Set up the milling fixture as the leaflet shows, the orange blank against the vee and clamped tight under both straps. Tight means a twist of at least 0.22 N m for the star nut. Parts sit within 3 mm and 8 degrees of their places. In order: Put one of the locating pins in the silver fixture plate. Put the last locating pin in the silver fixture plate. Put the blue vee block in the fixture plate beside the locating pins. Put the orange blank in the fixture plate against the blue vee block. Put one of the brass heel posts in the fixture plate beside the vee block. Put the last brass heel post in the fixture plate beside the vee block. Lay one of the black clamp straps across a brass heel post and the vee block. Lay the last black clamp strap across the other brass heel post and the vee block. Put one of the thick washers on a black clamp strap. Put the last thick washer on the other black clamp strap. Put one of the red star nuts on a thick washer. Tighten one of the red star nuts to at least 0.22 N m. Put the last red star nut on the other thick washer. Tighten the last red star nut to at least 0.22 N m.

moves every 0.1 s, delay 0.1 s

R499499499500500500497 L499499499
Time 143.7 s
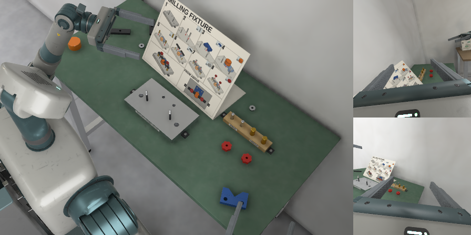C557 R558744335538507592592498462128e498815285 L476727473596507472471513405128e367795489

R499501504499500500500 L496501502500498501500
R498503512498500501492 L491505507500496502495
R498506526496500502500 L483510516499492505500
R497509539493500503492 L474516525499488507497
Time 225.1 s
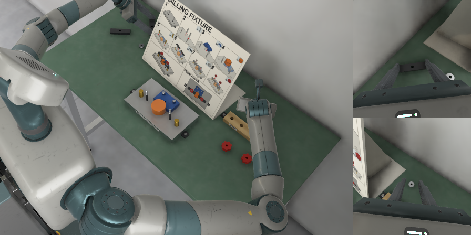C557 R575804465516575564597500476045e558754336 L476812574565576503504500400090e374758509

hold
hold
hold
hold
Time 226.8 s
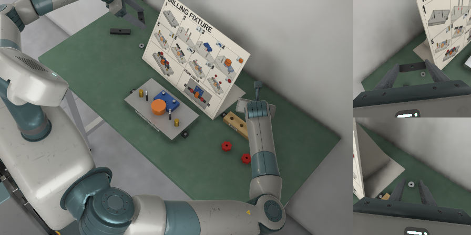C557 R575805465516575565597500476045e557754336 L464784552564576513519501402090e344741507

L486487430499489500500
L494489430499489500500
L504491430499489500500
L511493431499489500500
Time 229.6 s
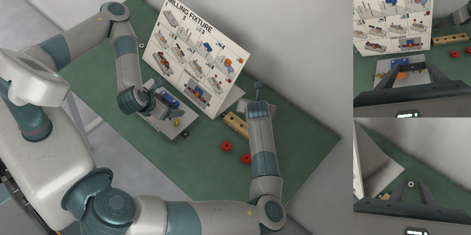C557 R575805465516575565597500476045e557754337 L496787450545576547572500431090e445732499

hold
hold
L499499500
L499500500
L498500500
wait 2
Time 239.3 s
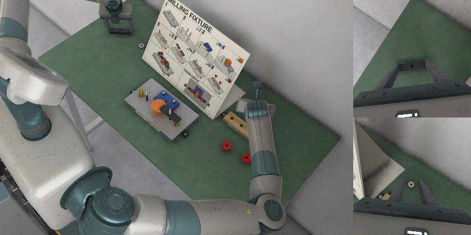C557 R575805465516575564597500476045e557754336 L438810568501596527600500497090e365709518

L504445487500502500500
L508445476500505500500e491481497
L514454460500509500500e492483497
L519465447500511500500e496487498
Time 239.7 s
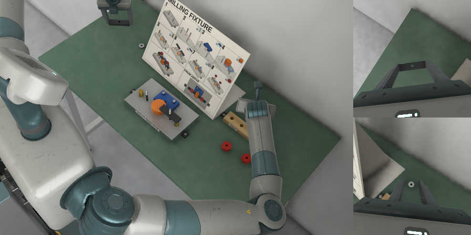C557 R575805465516575564597500476045e557754336 L440794564502596528600500494090e361703517

L522475438500513500500e500490499
L524480433500514500500e505491500
L525483431500515501500e511491502
L525485430499515501500e516491503
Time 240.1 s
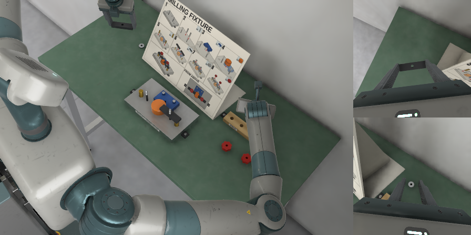C557 R575805465516575564597500476045e557754336 L447786545506596528598500480090e360700517

L525486430499515501500e519492504
L525489429499515500500e524492504
L525491429500515500500e531489504
L525493429500515500500
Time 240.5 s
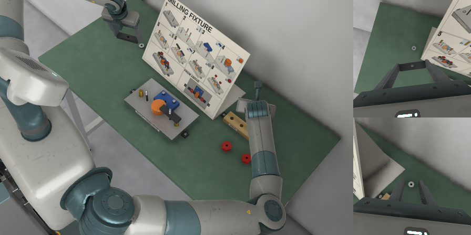C557 R575805465516575564597500476045e557754337 L454782523510596526593500464090e367698518

L526494429499515500500
L525496429499515500500
L525498428499515500500e551491502
L525499428499515500500e556490500
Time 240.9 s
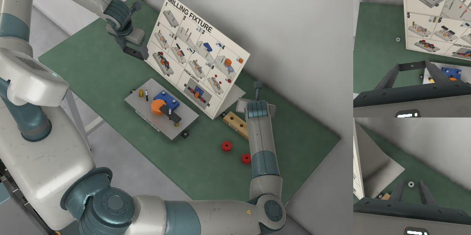C557 R575805465516575564597500476045e557754337 L463780501514596524586500449090e380695519

L525500429499515500500e560492498
L524501433500514500500e563494495
L519508444500512500500e555501495
L514515458500509500500e545506495
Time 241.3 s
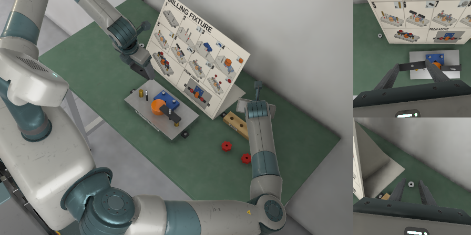C557 R575805465516575564597500476045e557754337 L470781479518596522577501436090e400692518

L507520475
L503520488
L500514495
hold
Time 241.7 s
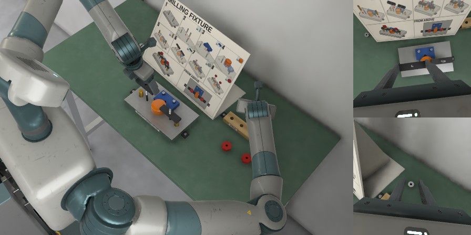C557 R575805465516575565597500476045e557754337 L473787471519596521573501431090e407696517

hold
hold
hold
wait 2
L499499500
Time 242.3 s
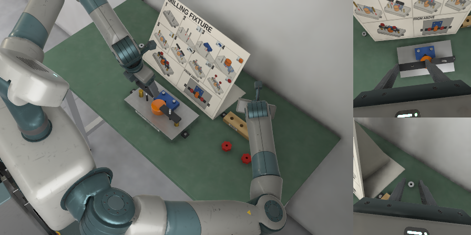C557 R575805465516575565597500476045e557754337 L473788471519596521573501431090e407696517

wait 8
L499500499499501499500
L498502499
L498504499
L498504499
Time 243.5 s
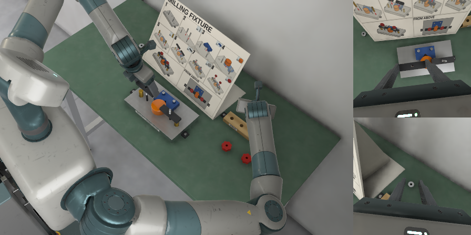C557 R575805465516575565597500476045e557754337 L473789471520596520572499431090e406698517

L499504499
L500504499
L500507499
L500510499
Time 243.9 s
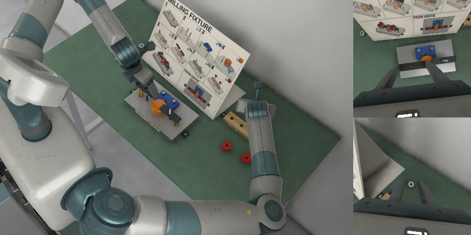C557 R575805465516575565597500476045e557754337 L473791471520596519572499431090e406699517

L499515499
L499517499
L499518499e505510500
L499515499e505509499
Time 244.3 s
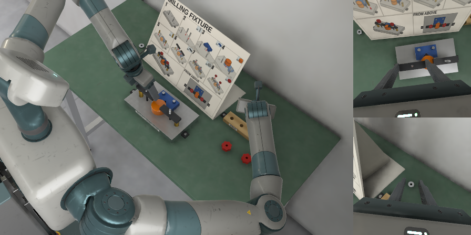C557 R575805465516575565597500476045e557754337 L473796471520596519572499431090e407703518

L499510499
hold
hold
hold
